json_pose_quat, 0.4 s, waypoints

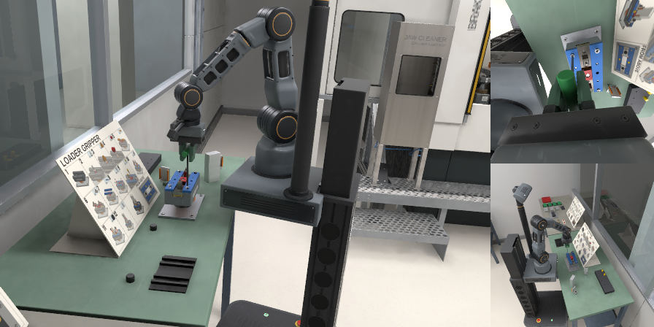R 284 214 1070, 0 0 -100, 98 21 0, 17. Base. Camera -263 1348 1516, 28 -89 -34, -94 -32 6
{"arm": {"position": [0.284, 0.214, 1.070], "rotation": [0.000, -0.630, -0.776, 0.001], "gripper": 0.017}, "base": [0.000, 0.000, 0.000]}

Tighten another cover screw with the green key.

{"arm": {"position": [0.281, 0.212, 1.070], "rotation": [0.000, -0.203, -0.979, 0.001], "gripper": 0.000}}
